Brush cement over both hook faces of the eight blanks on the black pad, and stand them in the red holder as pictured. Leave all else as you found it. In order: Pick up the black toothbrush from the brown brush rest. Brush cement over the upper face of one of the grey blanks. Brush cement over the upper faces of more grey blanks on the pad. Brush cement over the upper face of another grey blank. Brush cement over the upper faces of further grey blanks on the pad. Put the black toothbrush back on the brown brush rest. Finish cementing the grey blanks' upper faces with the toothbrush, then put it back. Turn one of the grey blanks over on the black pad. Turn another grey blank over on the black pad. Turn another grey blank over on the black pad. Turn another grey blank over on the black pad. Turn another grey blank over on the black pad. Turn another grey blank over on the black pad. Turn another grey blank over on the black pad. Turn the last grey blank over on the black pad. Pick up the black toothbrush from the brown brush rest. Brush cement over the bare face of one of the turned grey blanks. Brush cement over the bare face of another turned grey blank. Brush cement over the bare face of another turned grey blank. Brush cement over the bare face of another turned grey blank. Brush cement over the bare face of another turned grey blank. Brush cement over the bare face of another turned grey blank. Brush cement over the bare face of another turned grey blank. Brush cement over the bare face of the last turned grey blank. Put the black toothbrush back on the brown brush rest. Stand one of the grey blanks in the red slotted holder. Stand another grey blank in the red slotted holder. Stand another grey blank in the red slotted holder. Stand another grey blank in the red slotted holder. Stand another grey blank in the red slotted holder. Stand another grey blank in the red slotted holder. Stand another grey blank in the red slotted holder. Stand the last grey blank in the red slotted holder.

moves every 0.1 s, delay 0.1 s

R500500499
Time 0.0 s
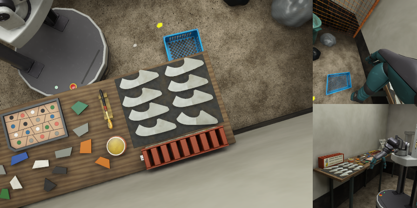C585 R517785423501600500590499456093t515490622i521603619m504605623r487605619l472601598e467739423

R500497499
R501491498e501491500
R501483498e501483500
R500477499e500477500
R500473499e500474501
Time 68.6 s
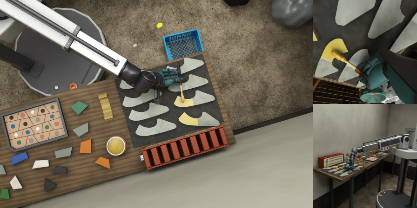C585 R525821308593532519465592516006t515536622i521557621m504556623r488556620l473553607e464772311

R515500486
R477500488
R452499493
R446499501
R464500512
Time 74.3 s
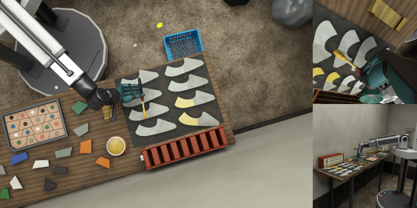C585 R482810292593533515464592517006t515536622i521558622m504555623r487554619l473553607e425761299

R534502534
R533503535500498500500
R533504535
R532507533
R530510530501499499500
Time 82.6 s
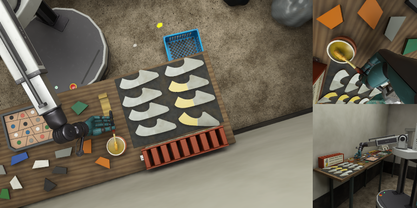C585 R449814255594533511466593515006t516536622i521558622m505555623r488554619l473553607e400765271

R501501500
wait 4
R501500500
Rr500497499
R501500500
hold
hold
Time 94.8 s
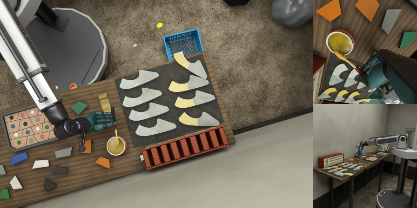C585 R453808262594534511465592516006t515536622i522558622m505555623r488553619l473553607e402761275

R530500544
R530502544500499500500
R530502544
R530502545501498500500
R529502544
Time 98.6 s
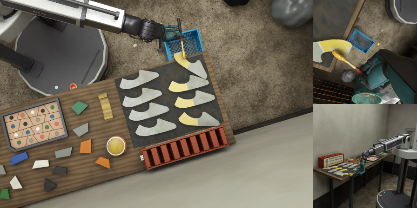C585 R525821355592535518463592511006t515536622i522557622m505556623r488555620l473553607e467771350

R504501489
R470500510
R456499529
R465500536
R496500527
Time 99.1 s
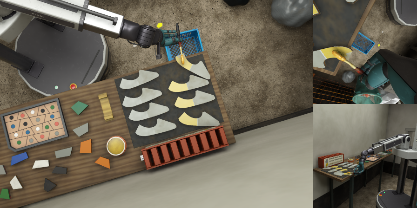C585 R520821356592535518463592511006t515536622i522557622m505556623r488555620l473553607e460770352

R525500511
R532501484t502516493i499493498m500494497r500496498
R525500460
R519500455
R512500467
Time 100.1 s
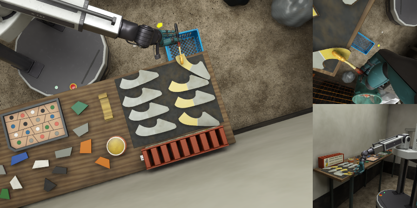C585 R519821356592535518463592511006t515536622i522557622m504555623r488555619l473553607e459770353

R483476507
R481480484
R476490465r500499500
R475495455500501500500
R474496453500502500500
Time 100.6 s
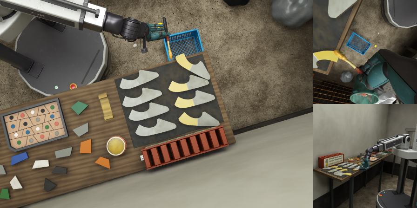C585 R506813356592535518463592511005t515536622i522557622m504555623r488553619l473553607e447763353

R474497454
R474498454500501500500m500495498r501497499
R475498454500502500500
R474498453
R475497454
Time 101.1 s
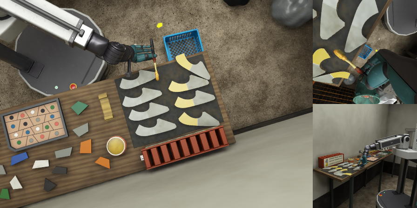C585 R492811331592535516463592512005t515536622i522558622m504555623r488553619l473553607e433761334

R475497454500501500500
R474498453500502500500
R475498454
R475498454
R475498454499502501500
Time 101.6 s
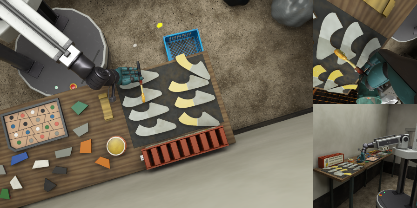C585 R477810306593534515464592513005t516536622i522558622m504555623r488553619l473553607e422760314

R475498454
R475498454500502500500
R474498454
R474497454
R475497454500502500500t500517494i499492498r500499499
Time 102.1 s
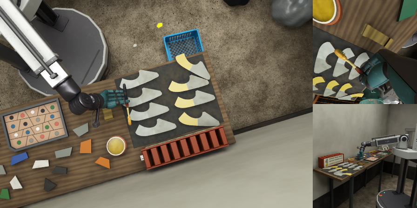C585 R462808281593535513464592514005t516536622i522558622m504555623r488553619l473553607e411760294

R476499455
R479505459
R483511464
R490516476499501501500
R497518488
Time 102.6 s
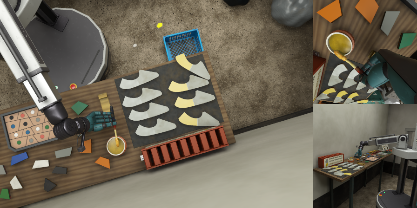C585 R450809258593534512464592514005t515536622i521558622m504555623r488554619l473553607e401761274

R501512496
R501504499
hold
Rt500517493r500499500
hold
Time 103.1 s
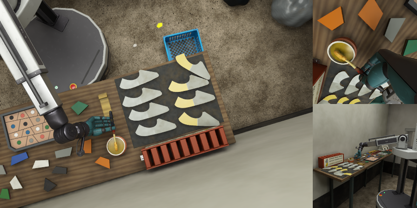C585 R449814255593535511464592514005t515536622i521558622m504555623r488554619l473553607e401765271

hold
hold
R501500501
hold
hold
hold
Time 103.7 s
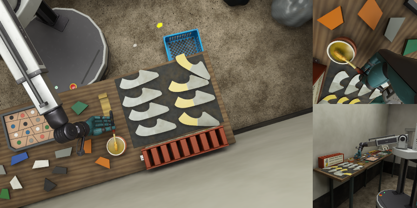C585 R449814255593535510463592514005t515536622i521558622m504555623r488554619l473553607e401765272

R503490502
R507481506501499500500
R521487515501497500500
R536499522500495500500
R543508524500494500500
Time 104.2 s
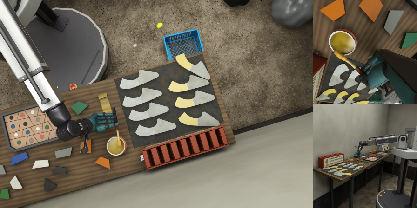C585 R455809260593535513463592514005t515536622i521558622m504555623r488554619l473553607e405761274

R542513523500496500500
R533513518500498499500
R523511513
R512506506
hold
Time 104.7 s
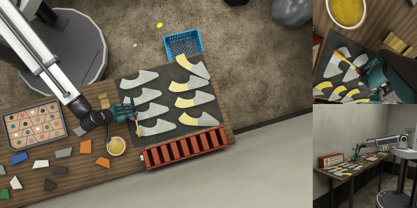C585 R473815270592535518463592511005t515536622i521558622m504555623r488554619l473553607e421766281

hold
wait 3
R500501499
hold
hold
R500500500
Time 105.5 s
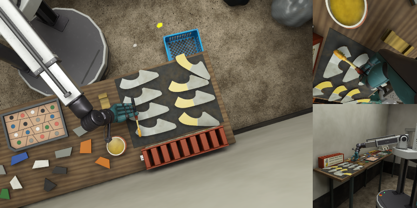C585 R473815270592535518463592511005t515536622i521558622m504555623r488554619l473553607e422766281

hold
R500502500501500500500
R500511499502500500500
R499519502503500499500
R499514518
R501504530501500499500
R513500512
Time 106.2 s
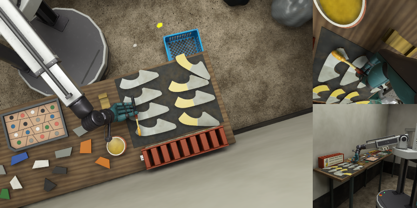C585 R472821273592533519464592514005t514536622i521557622m504555623r488555620l473553607e421771282

R529500486
R543501486
R543501498
R510500495
R471500486
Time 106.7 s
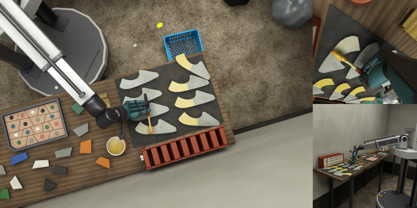C585 R489821274592533520464592514005t514536622i521557622m504555623r488556620l473553607e434772281

R450500489i500494498r500496498
R450500500
R476500517
R508500526
R533500512
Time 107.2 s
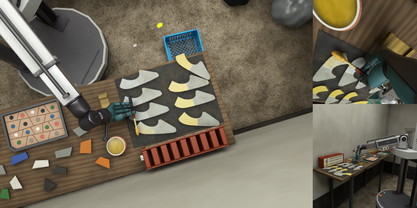C585 R471821275593532519465592514005t514536622i522557622m504555623r487555619l473553607e420772285

R546501491
R545501483
R532500486
R497500489
R463500490
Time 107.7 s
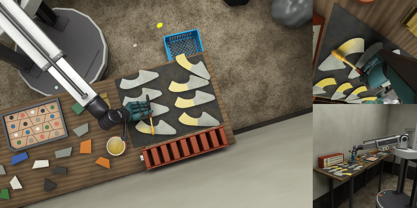C585 R490821272592533520464592515005t514536622i522557622m504555623r487555619l473553607e436772280

R448500497t503518493r501497499
R453500506
R479500520
R509500527
R534501511
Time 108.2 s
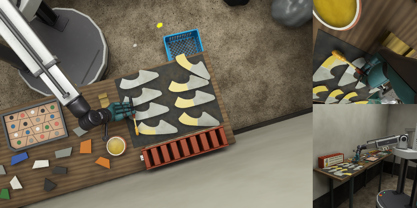C585 R471821276593532519465592514005t515536622i522557622m504555623r488555619l473553607e420771286

R546501490
R545501482
R532500485
R496500489
R463500490
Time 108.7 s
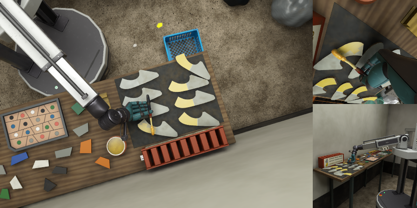C585 R490821272592533520464592514005t514536622i522557622m504555623r488556620l473553607e436772280

R447500498
R452500507
R479500520
R509500526
R534500510
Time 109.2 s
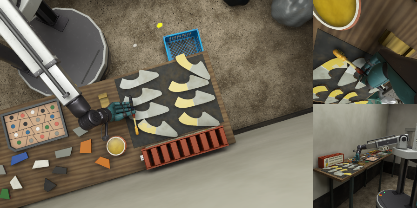C585 R470821274593532519465592515005t515536622i522557622m504555623r488555619l473553607e418772283

R545501490
R541501486
R527501490
R494500492
R462500491
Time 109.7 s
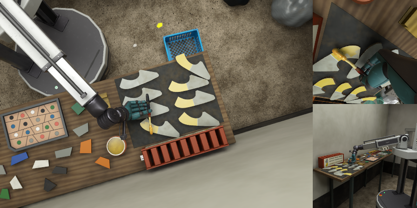C585 R488821273592533519464592515005t515536622i522557622m504555623r488555620l473553607e435772281

R449500497
R454497503
R465486503
R473475497500501500500
R473474483500503500500
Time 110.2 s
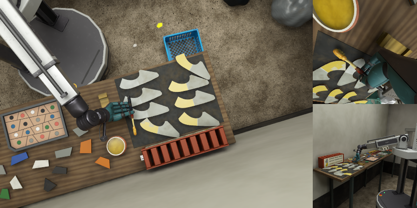C585 R465817272593532519465592515005t515536622i522557622m504555623r488554619l473553607e413767282

R468480471500504500500
R468490466500505500500
R472499468500505500500
R483510477
R495517488
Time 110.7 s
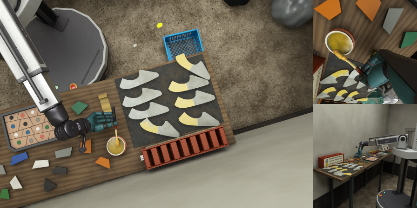C585 R450810258594532512466592517005t515536622i522557622m504555623r488554619l473553607e401762273

R500513495
hold
hold
hold
hold
hold
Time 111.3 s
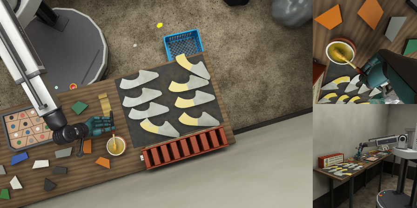C585 R448815255594532512466592517005t515536622i522557622m504555623r488554619l473553607e400766270

R502490502500501501500
R505480505
R518483515500498500500
R531493525500496500500
R539501531500496500500
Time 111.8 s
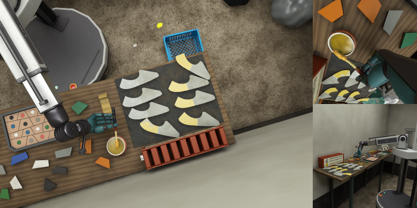C585 R454809260594533513465592517005t515536622i522557622m504555623r488554619l473553607e403761273

R540506531501496500500
R540510530501496500500
R537513528500497500500
R528512522
R519510515
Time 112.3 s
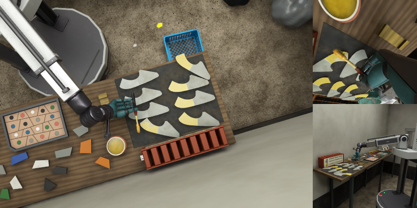C585 R475814277592533519464592515005t515536622i522557622m504555623r488554619l473553607e423765286

R510506507
hold
hold
Rt502518492r500499500
R501500499501500499500
R501503499503500497500
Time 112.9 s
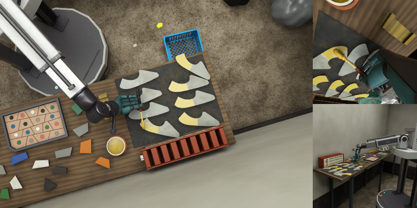C585 R478815279593533519464592515005t515536622i522557622m504555623r488555619l473553607e425767287

R500506498504500495500
R499508498506500494500
R500510498508500493500
R500509498507500493500
R501507501506500494500
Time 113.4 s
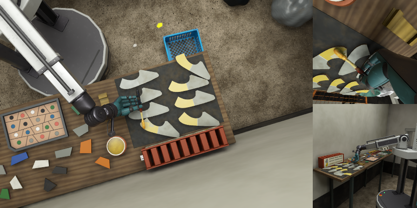C585 R478818279595522521473593524005t515536622i522557622m504555623r488555620l473553607e422773284

R508504517i499494498r500496499
R515501526501500499500
R517500504
R519500474
R532501468
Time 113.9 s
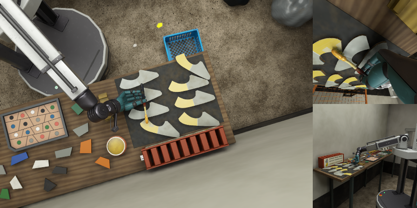C585 R484819282596516522478593528005t514536622i521556621m504556623r487556620l473553607e427777282

R539501479
R507501492t503518493i500495499r501494498
R467500501
R449499513
R457500523
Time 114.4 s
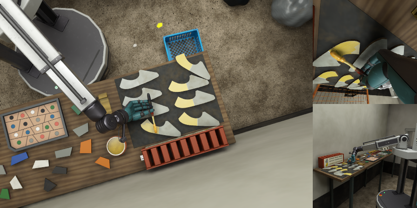C585 R487820275596516522478593528006t514535622i521556621m504556623r487556620l473553607e429777278

R487500526
R519501519
R535502496
R537501471
R533500465
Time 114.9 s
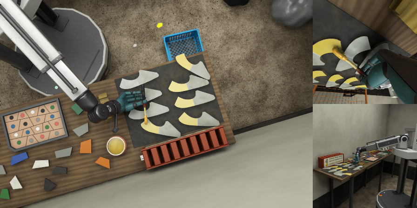C585 R485820283596516522478593528005t514536622i522556621m504555623r487555620l473553607e426777285

R523500473
R492501491
R462500508
R452499521
R457498526
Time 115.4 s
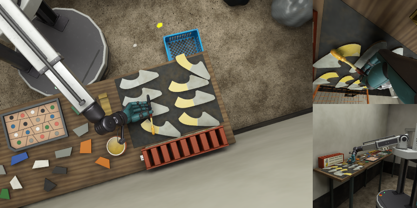C585 R486820274596516522478593528005t514535622i521555621m504555623r487555620l473553607e428777277

R471489519
R481479507
R480479490500502500500
R475483477500503500500
R472488469501503500500
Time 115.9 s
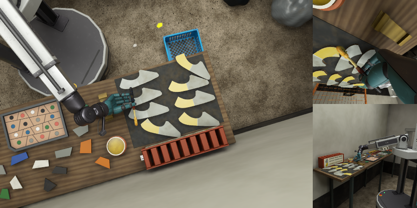C585 R469813280597516521479593528005t516536622i522558622m504555623r488552619l473553607e412771285

R473491466500503500500
R472492465500503500500
R473493466500503500500
R477501469500503500500
R483509475
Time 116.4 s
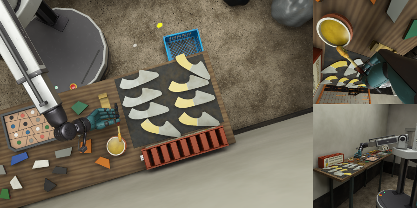C585 R453807262598516515480593530005t516536622i522558622m504555623r488552619l473553607e399766271

R492514483500501500500
R498516491
R501511497
hold
hold
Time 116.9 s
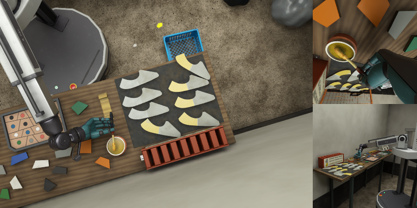C585 R449813254598515514481593530005t515536622i522557622m504555623r487554620l473553607e395772264

hold
R501490502500501501500
R505481506
R518484516501498501500
R532492524501496501500t500517493i499493498m501496498
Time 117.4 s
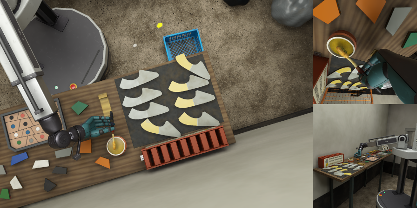C585 R450808256598517513480593530005t516536622i522558622m504555623r488552619l473553607e396768266

R539501528500496500500
R541506530500496500500
R540510530501496500500
R538513527500497500500
R530512521
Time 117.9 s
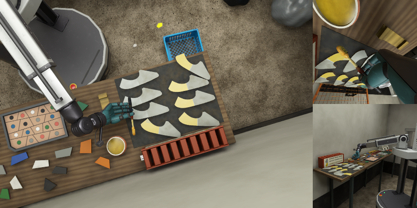C585 R471810272596517521477593530005t516536622i521558622m505555623r488552619l473553607e413768276

R520510514
R510506507t499517493m500497499
hold
hold
hold
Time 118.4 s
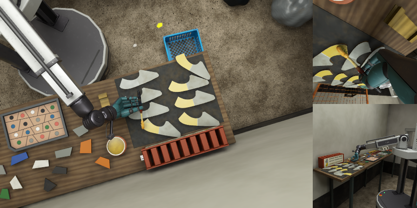C585 R479814277596517521477593529005t516536622i521558622m505555623r488552619l473553607e421772281

R501505499502500495500
R502510498503499491500
R501513497502499489500
R502511500502500490500
R508507516502500494500
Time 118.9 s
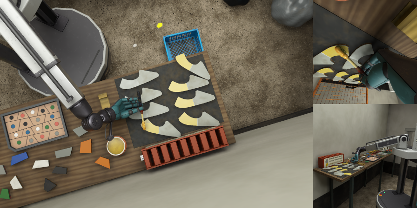C585 R479817277597504522489594532005t515536622i521557622m505555623r487554620l473553607e419779279

R514502527t500517493i500495499m500496498r501494498
R517500505
R520500475
R533501469
R539501481
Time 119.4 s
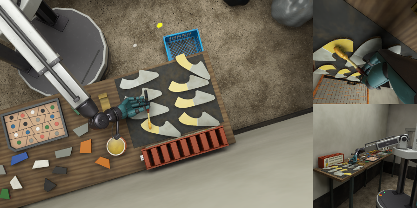C585 R491818275597500523492594533005t514536622i521556621m505556623r487555621l473553607e428783277

R508500491r501492497
R468500499
R449500511
R455500522
R486500525
